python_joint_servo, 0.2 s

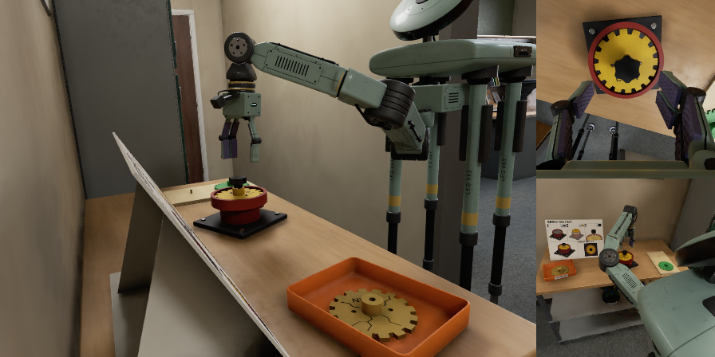R joints -31 111 73 73 -103 -108 123, 797 -79 174, 8 -2 -100, 18 -98 3, 79. Torso joints 524. Camera 1252 691 317, -55 -80 -22, -81 58 -5
arm.servo_j([-0.548, 1.931, 1.273, 1.266, -1.799, -1.884, 2.152])
arm.gripper.move(0.079)
torso.move(0.524)

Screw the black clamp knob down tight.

arm.servo_j([-0.685, 1.959, 1.170, 1.488, -1.792, -1.814, 2.053])
arm.gripper.move(0.088)
